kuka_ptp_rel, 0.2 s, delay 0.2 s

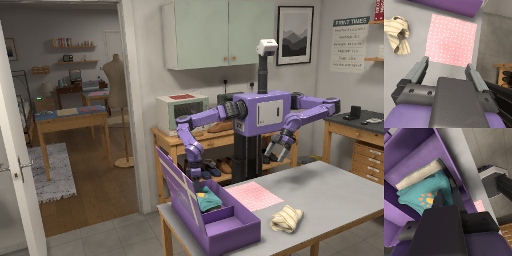R joints 121 109 54 96 -69 -99 131, 343 -612 86, 2 0 -100, -94 35 -2, 23. L joints 94 8 84 94 -69 -57 11, 415 -195 200, 1 -58 -82, -100 -2 0, 93. Torso joints 812. Base. Camera 1583 -1155 786, -88 38 -27, 41 91 -5

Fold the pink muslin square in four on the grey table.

R: PTP_REL {A1 -0.05, A2 0.11, A3 2.23, A4 0.72, A5 1.64, A6 -3.17, A7 -0.65}
R: GRIP(32.3)
